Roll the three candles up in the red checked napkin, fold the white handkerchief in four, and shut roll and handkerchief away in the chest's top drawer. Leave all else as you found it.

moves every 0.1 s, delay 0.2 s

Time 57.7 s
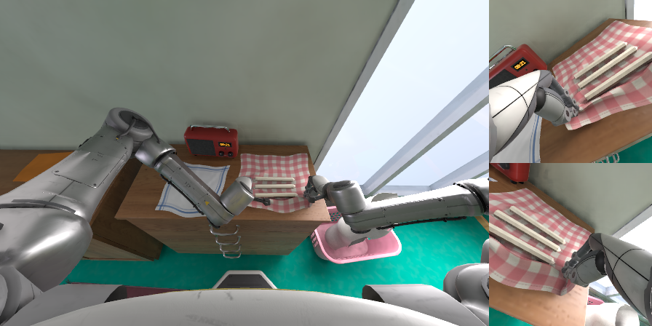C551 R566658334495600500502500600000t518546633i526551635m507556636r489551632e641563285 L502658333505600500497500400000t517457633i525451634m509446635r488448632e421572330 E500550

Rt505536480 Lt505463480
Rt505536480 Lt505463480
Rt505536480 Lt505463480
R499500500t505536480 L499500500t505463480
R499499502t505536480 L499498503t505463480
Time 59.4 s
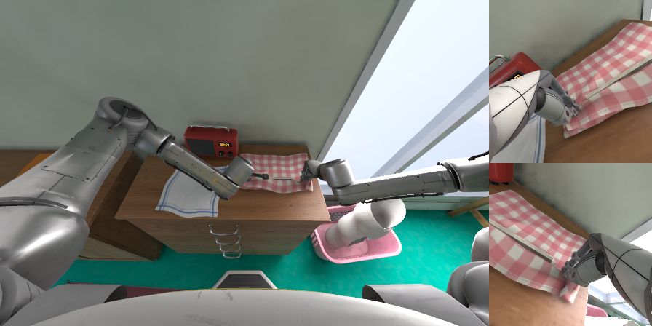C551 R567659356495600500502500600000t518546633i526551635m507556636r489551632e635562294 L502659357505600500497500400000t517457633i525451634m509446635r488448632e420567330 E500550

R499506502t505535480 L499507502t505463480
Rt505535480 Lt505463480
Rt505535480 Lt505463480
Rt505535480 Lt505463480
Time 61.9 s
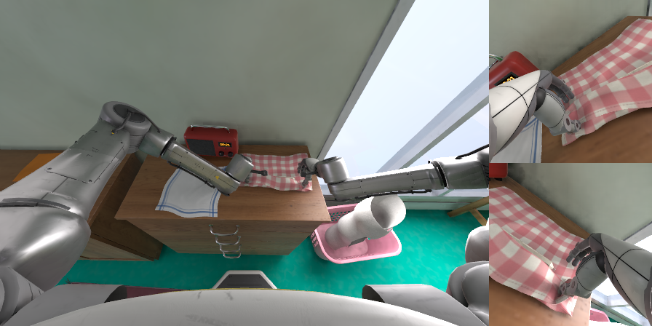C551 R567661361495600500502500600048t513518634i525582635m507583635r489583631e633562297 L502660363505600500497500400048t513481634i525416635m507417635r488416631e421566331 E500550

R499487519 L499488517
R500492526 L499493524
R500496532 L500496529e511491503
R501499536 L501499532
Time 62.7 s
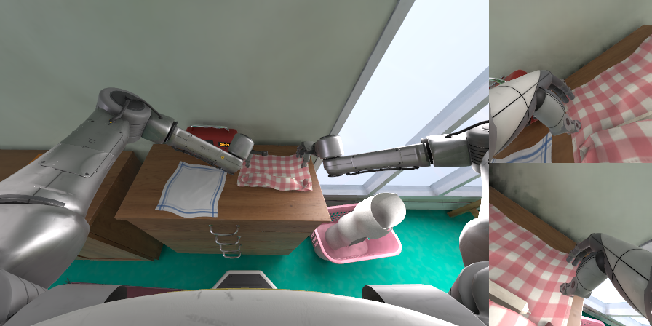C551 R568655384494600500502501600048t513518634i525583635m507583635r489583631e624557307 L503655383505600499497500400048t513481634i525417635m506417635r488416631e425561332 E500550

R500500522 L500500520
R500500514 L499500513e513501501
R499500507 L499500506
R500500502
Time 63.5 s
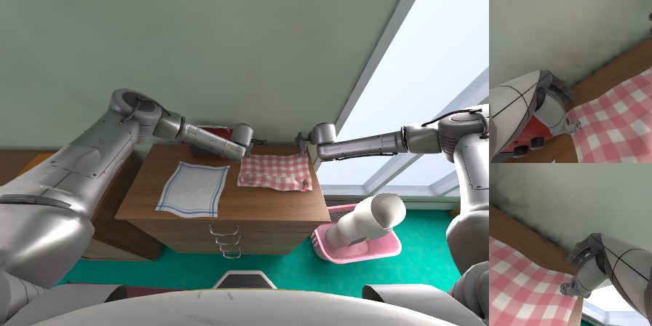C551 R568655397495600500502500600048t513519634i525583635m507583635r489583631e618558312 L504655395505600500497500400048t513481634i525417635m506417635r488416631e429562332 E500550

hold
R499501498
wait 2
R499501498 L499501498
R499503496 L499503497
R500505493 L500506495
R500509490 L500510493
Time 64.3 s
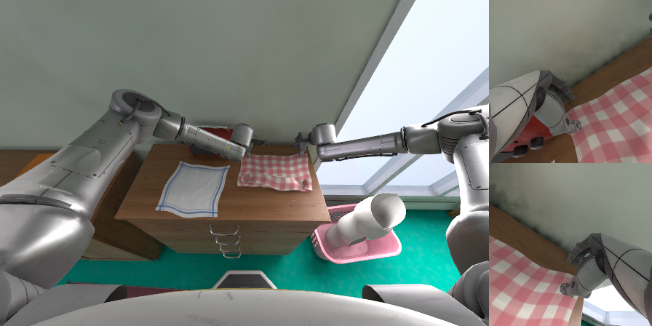C551 R568656397495600500502500600048t513519634i525583635m507583635r489583631e618558312 L504656395505600500497500400048t513481634i525417635m506417635r488416631e429562332 E500550

R500512488 L500512492
R500513490 L499514493
R499513493 L499514495
R499512496 L499512497
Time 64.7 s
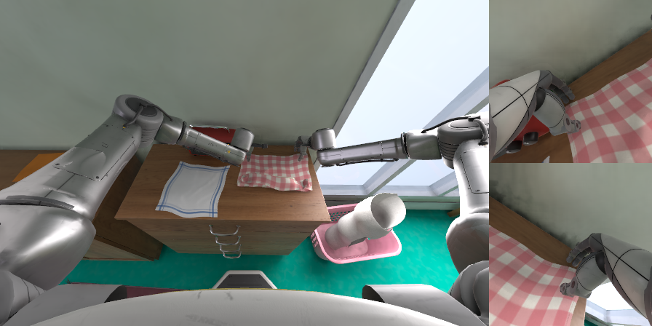C551 R569661393495600500502500600048t513519634i525583635m507583635r489583631e620562310 L504661393505600500497500400048t513481634i525417635m506417635r488416631e429566332 E500550

R499511498499500500500 L499511498
R499508499 L499508498
R499506499 L499505499e508501500
L499505498
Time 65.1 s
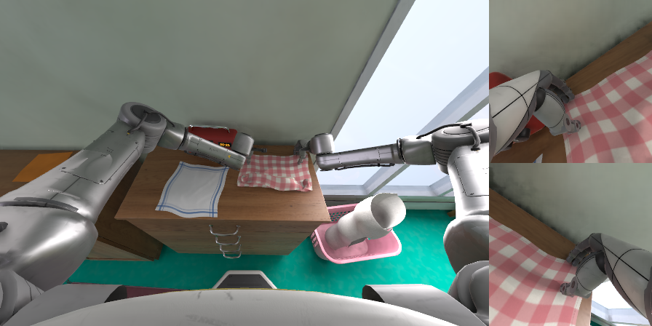C551 R568664393495600500502500600048t513519634i525583635m506582635r489583631e619565310 L504664392505600500497500400048t513481634i525417635m506418635r488416631e430570331 E500550

L499505499499500500500
Rm500501501
hold
Rt500503500i500499500m500500501r500499500 Lt500498500i500501500m500500501r500502500
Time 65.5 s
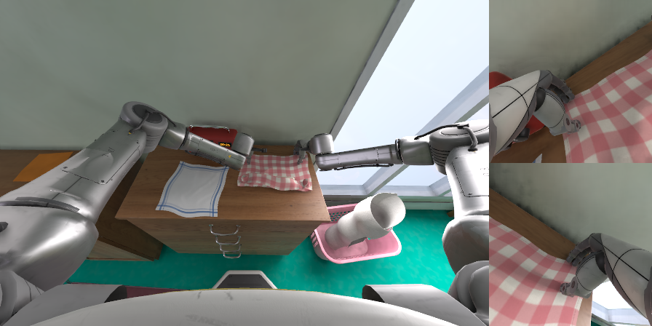C551 R569664394495600500502500600048t513519634i525583635m506582635r489583631e619566311 L505664393505600500497500400047t513481634i525418635m506418635r488416631e431569332 E500550

Rt501506500i500496501m500496501r500496500 Lt501495500i500505500m500504501r500505500
Lr500505500
Rt501505500i500495500m500496501r500496500 Lt501495500i500505500m500504500r500505500
Rt501505500i500493500m500496501r500496500 Lt501496500i500505500m500504500r500505500
Rt501505500i500493500m500495501r500496500 Lt501496500i500505500m500504500r500505500
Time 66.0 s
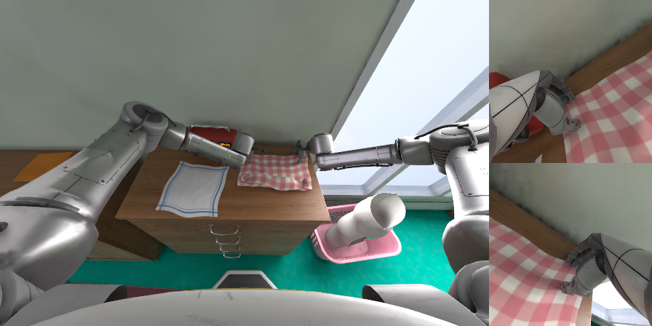C551 R569664394495600500502500600040t514523634i525579636m506579635r489579631e619566311 L505664393505600500497500400041t514479634i525422635m506421635r488421631e431569332 E500550

Rt501505500i500494500m500495500r500496500 Lt501495500i500505500m500504501r500505500
R500504497t501505500i500493499m500495500r500496500 Li500505500m500504501r500505500
Rt501505500i500493500m500495501r500496500 Lt501495500i500505500m500504501r500505500
R500505498t501506500i500494500r500496500 Lt501495500i500505500m500504501r500505500
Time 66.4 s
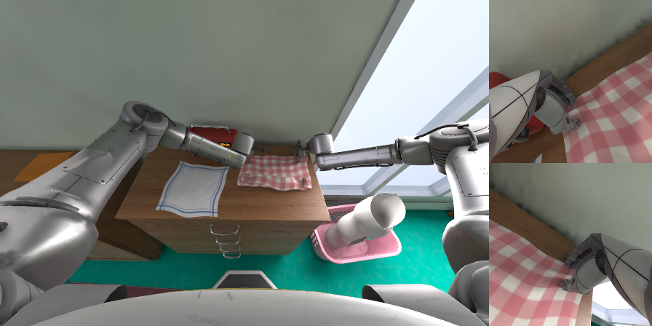C551 R569664393495600500502500600027t515527635i525570636m506572635r489574631e619565311 L505664393505600500497500400031t514475634i525429635m506427635r488429631e431569332 E500550

Rt501506500i500495500m500496500r500496500 L498506498t501494500i500505500m500504500r500505500
R499505498t501506499i500494499m500495500r500496500 Lt501494500i500505500m500504500r500505500
Rt501506500i500494500r500496500 L498505499t501494500i500505500m500504501r500505500
R499504499t501506500i500495500m500496501r500496500 Lt501494500i500506500m500504501r500506500
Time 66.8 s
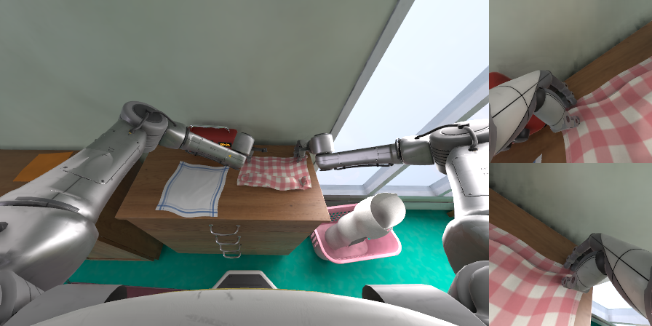C551 R569664394495600500502500600017t515532635i525563636m506567635r489569631e619565311 L505664393505600499497500400023t515472635i525434636m506432635r488434632e431569332 E500550

Rt501505500i500495500m500496501r500496500 Lt501493500i500506500m500504501r500506500
R500505499t501507499i500494499m500495500r500496500 Lt501493500i500506500m500505500r500506500
Rt501508499i500494499m500495500r500496500 Lt501492500i500506500m500505500r500506500
Rt501503499m500495500r500496500 Lt501497499i500506499m500505500r500506500
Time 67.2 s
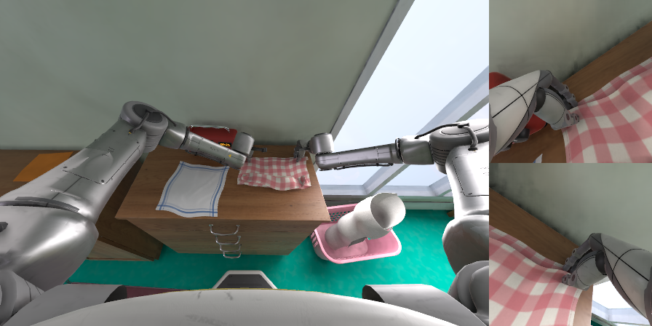C551 R568664394495600500502501600007t516536635i525556636m506561635r489564631e619565312 L505664393505600499497499400011t516467635i525441636m506438635r488442632e431569332 E500550

Rt501510497i499497499m500497499r500495500 Li500506499m500505500
Rt503526490i496488495m499493496r500493500 Lm500505500
R500506497t505540482i495481491m499490495r500492500 Lm500504500
Rt505541479i495479489m499490495 Lt501496499m500499500
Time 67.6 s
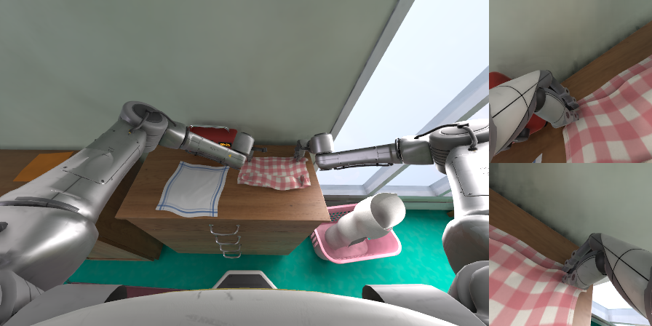C551 R569664394495600500502500600003t516537635i525553635m507558635r489558631e619565311 L505664393505600499497499400003t516466635i525448635m506445635r488448632e431569332 E500550

Rt505540479 Lt502481495i497507497m500502498
Rt505540479 Lt504467487i495515493m500507496
Rt505540479i495477489m500490495 Lt505459480i494520489m499510494
Rt505540479 L498505499t505460480m499510495
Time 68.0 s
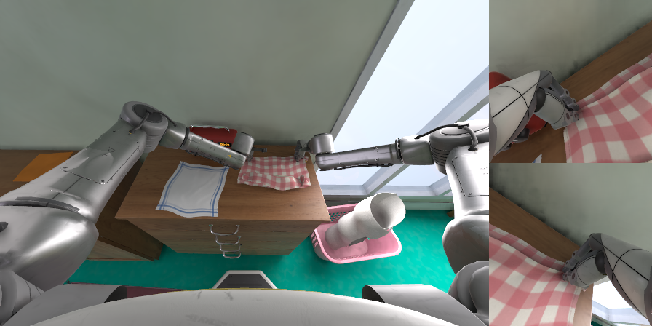C551 R569664393494600500502501600000t517541634i524553635m505556634r489551631e619565311 L505664393505600499497499400000t516463634i524450634m506446634r488449632e431569332 E500550

Rt505540479i494477488 Lt505460480
Rt506541478 Lt505461480
Rt506541478 Lt505460480m499510495
Rt506541478 Lt505460480i493522488
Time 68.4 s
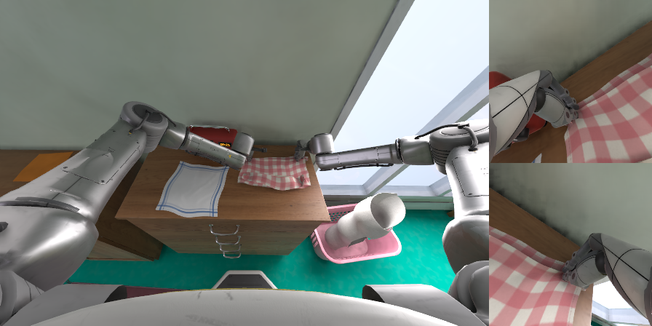C551 R569664393494600500502500600000t517541634i525553635m505555634r489551631e619565311 L505665393505600499497499400000t517461634i525449635m506448634r488449632e431569332 E500550

Rt506541478 Lt505460480
Rt506541478 Lt505460480
Rt506541478 Lt505461480
Rt506541478 Lt505461480
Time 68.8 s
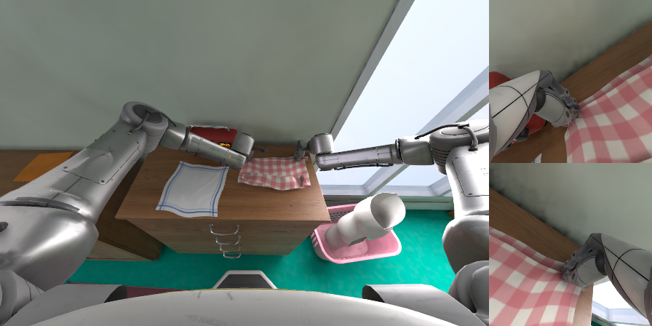C551 R569664393494600500502500600000t517541634i525553635m505555634r489551631e619565311 L505665393505600500497500400000t517460634i526448635m504449634r488449632e431569332 E500550

R499504499t506541478 L498503499t505462480m501510495
R499502499t506541478 L498501499t505462480
R500497498t506541478 L498497499t505462480i492522488
R500489496t506541478 L498489498t505461480
R500484496t505541478 L498484496t505461480
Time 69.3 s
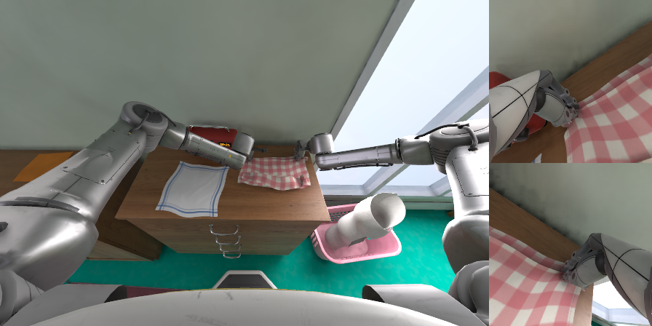C551 R568664393494600499502501600000t517541634i525553635m505555634r489551631e619565311 L505664392505600499497499400000t517459634i526448635m507449634r488449632e431569332 E500550

R499485495t505541478 L498485495t505461480
R499490496t505540479m501490495 L498490496t505461480
Rt505540479 Lt505461480m498511494
Rt505540479m500490495 Lt505461479
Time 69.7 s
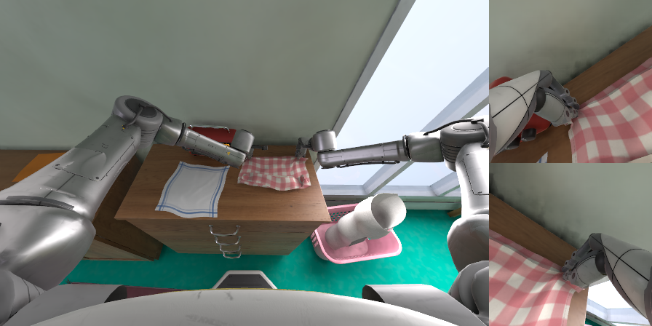C551 R568658391495600500502500600000t517543634i526554636m505555634r489551631e621561309 L504658391505600500497500400000t517459634i526448635m507448635r488449632e428564332 E500550

Rt505540479i492476488 Lt505461479
Rt505539478m499489494 Lt505461479
Rt505540478 Lt505461479
Rt505540478 Lt505461479
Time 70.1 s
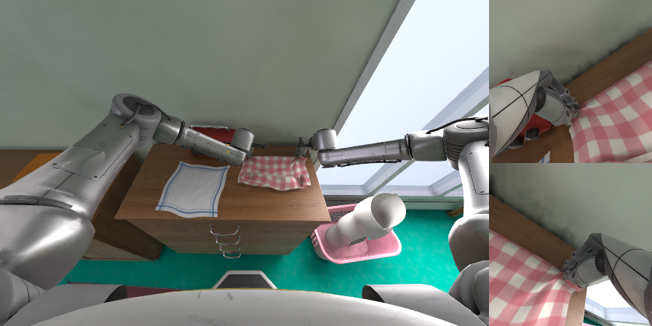C551 R568658391495600499502501600000t517543634i526553635m506555635r489551631e621560309 L504658391505600499497500400000t517459634i526448635m508448635r488449632e428564332 E500550

Rt505540478 Lt505461479
Rt505540478 L499500498t505461479
Rt505540478 Lt505461479
Rt505540478 Lt505461479
Rt505540478 Lt505461479
R499500498t505540478 Lt505461479
R499497496t505540478 L498499496t505461479
R499494493t505540478 L498496493t505461479
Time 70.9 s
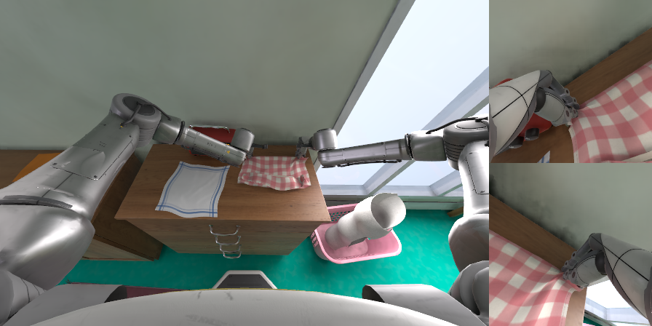C551 R568658392495600499502501600000t517543634i526553635m506555635r489551631e621560309 L504658391505600499497500400000t517459634i526448635m508448635r488449632e428564332 E500550

R499490489t505540478 L498491489t505461479e503491502
R499487484t505540478 L498488485t505461479
R498486478t505540478 L498487480t505461479
R498486473t505540478e510488491 L498487475t505461479
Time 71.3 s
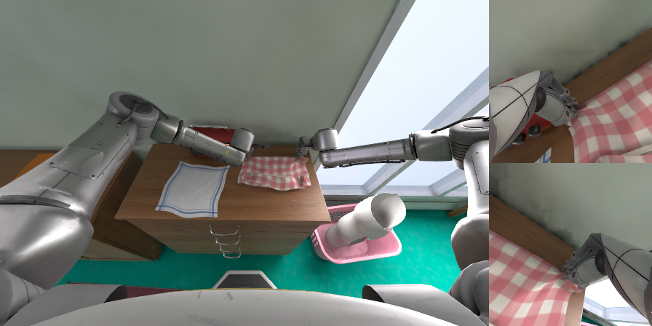C551 R568655388495600500502500600000t517543634i526553635m506555635r489551631e624558307 L504655388505600500497500400000t517459634i526448635m508448635r488449632e426561332 E500550

R498488471t505540478e511489489 L498489472t505461479
R498492469t505540478e511492488 L498492471t505461479
R498496468t505540478e509495490 L498496470t505461479
R498499468t505540478e509497489 L498499470t505461479
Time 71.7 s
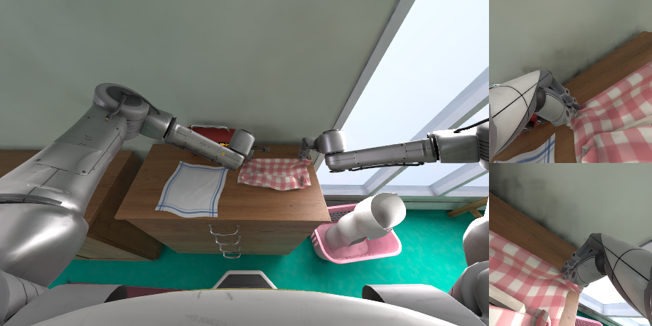C551 R568648378495600500503500600000t517543634i526553635m506555635r489551631e630553301 L504649378506600500497500400000t517459634i526448635m508448635r488449632e422557332 E500550

R498503468t505540478e508501490 L498503469t505461479
R498506468t505540478e508505489 L498506469t505461479
R498510469t505540478e507507490 L498510471t505461479
R499513472500500500500t505540478e505509492 L498513473t505461479
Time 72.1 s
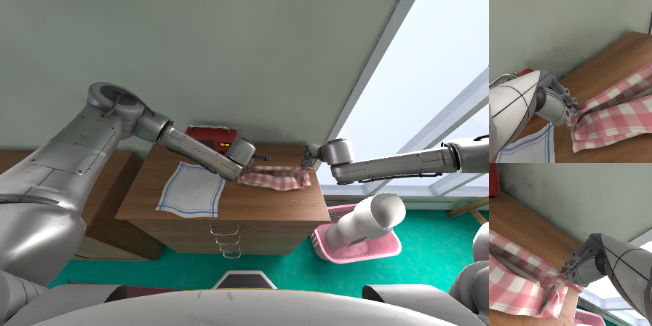C551 R568648365495600500502500600000t517543634i526553635m506555635r489551631e634554296 L504649365505600500497500400000t517459634i526448635m508448635r488449632e420559332 E500550

R499518474t505540478e504512493 L498517475t505461479
R498521476t505540478e502514495 L498520477t505461479
R498522480t505540478 L498521481t505461479
R498520484t505540478 L498519484t505461479
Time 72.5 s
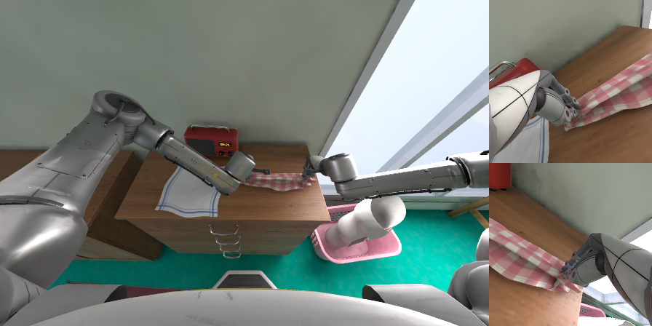C551 R568654353495600500503500600000t517543634i526553635m506555635r489551631e637559292 L503655355505600500497500400000t517459634i526448635m508448635r488449632e420565331 E500550

R499515488t505540478 L499514489t505461479e506510499
R500510492t505540478 L499510492t505461479e506505500
R500506495t505540478 L498506496t505461479e504500501
Rt505540478 Lt505461479
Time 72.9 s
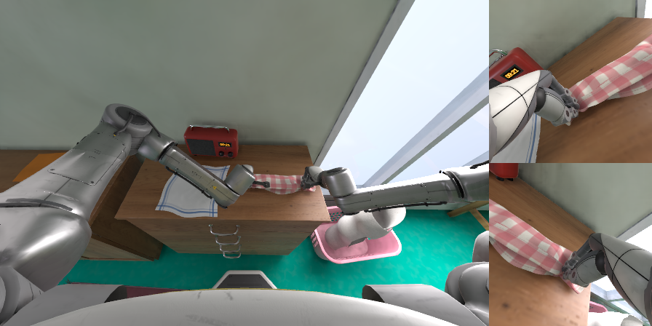C551 R567662347495600500502500600000t517543634i526553635m506555635r489551631e637564291 L503662349505600500497500400000t517459634i526448635m508448635r488449632e421571330 E500550

Rt505540478 Lt505461479
Rt505540478 Lt505461479
Rt505540478 Lt505461479
Rt505540479 Lt505461479
Rt503528486i495487494m500496497r500507501 Lt503472487i495512494m498503497r500494501
R499500498t499501497i499507500m500512500r500515501 L499501498t499497497i499491500m499487501r500485501
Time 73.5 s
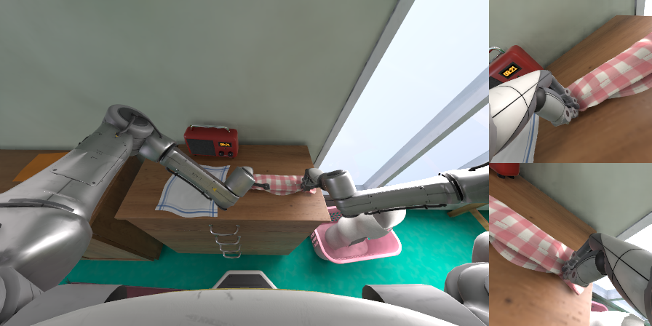C551 R567662347495600500502500600000t517543634i526553635m506555635r489551631e637565291 L503662348505600499497500400000t517459634i526448635m508448635r488449632e421570330 E500550

Rt496479500i501523500m500520500r500524501 Lt497518500i501475500m500478501r500476500
Rt496474501i500524500m500524501r500525500 Lt496525501i501474500m499473501r500476499
R499501499i499521499r500516499 Li500479499
Rt499492500i499509499m500507500 Lt499508500i499489499
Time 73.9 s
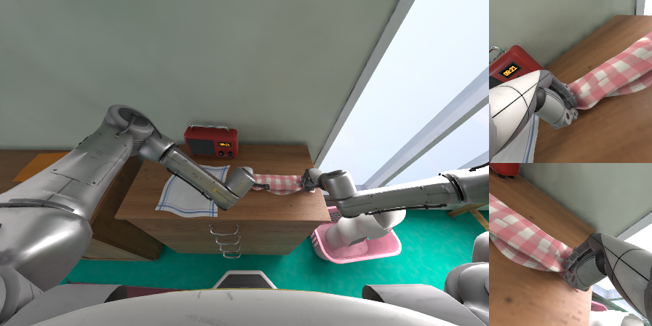C551 R567662346495600500502500600038t514523634i525577636m507578635r489579632e637565290 L503663348505600499497500400038t514477634i525422636m507422635r488422632e421570330 E500550

Lt500501500i499494499m500498500
hold
Ri500500501 Li500499500
hold
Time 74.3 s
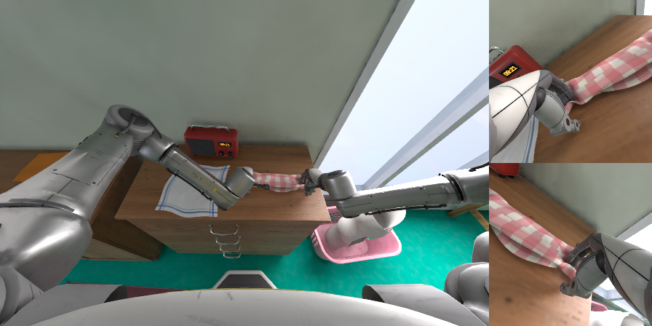C551 R567662346495600500502500600047t513519634i525582635m507582635r489583631e637565290 L503662348505600499497500400048t514480634i524415634m506418635r488418631e421570330 E500550

R499500498i500499500 L499501498i500501501
R499500497 L499501497i500501501
R499500496 L499501495i500502501
R499501495 L498500495i500503500
R499500494 L498500495
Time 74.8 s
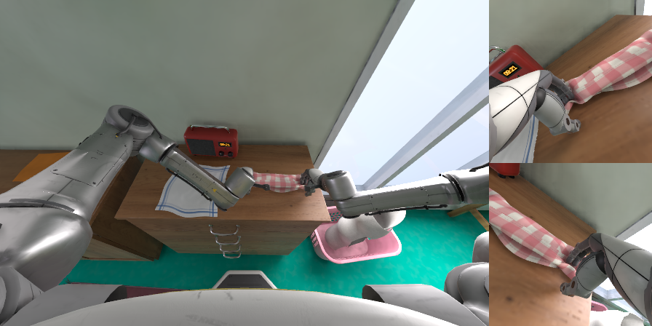C551 R567662346495600500502500600046t513519634i525581635m507582635r489583631e637565290 L503663347505600499497500400047t514480634i524416636m506418635r488418631e421571330 E500550

R499499494 L499500494
R498496494 L499496494
R499492494 L499491494
R499485494 L498485494
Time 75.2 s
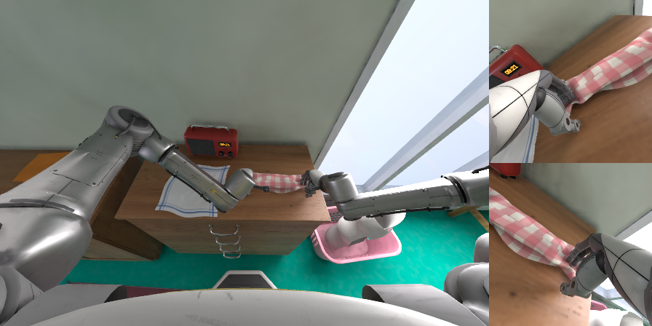C551 R567661344495600500502500600046t513519634i525581635m507582635r489583631e638564289 L503662345505600499497500400046t514480634i524418635m506418635r488418631e421571330 E500550

R500479494 L498479494e500483503
R501473495 L497474496e499476504
R502470497 L496471497e499473504
R503471498 L495471498
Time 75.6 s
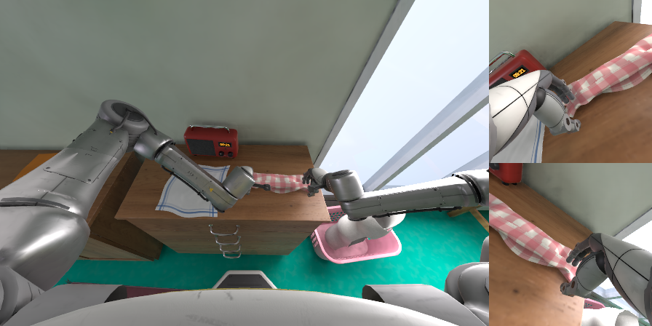C551 R568651342495600500503500600046t513519634i525581635m507582635r489583631e640559287 L502651344505600500497500400046t514480634i524418635m506418635r488418631e419565331 E500550

R503474499e504475494 L495474499
R502480499 L495481499
R501487499 L496487499
R500495499
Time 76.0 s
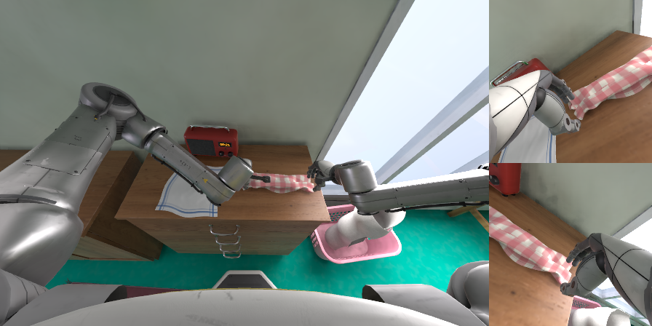C551 R569642342495600500502500600046t513519634i525581635m507582635r489583631e642550284 L501642343505600500497500400046t514480634i524418635m506418635r488418631e417556331 E500550

L499498499
R499500499 L500500499
hold
hold
